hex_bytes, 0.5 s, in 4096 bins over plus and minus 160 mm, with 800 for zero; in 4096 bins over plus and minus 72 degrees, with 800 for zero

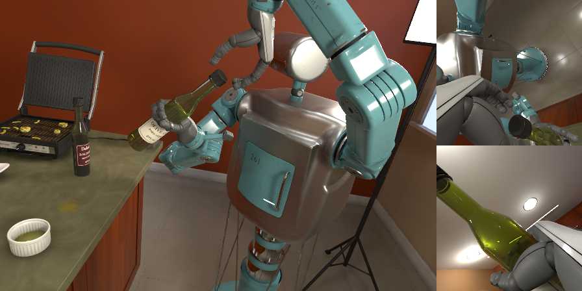R -104 208 600, -37 -19 -91, -61 -69 39, 0, tips 20 27 125, 20 43 108, 4 36 103. L 32 91 602, -67 72 19, -73 -59 -34, 58, tips 15 -11 124, 21 -84 125, 4 -84 125. Camera 580, 5 39 92, 99 -14 0

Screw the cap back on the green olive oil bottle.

800800800800800800FFF8008008008008008008008008007EB7F670186E9434A6658800800800800800800800800800
